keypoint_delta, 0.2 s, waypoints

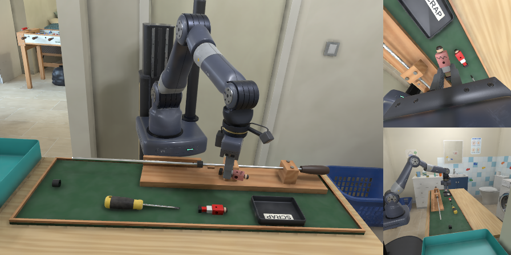R 136 435 671, -1 100 1, -27 1 -96, 18. Base. Camera 1332, 3 42 91, 100 -8 0

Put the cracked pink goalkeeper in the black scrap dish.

R557523487491500483506500516 B500500500
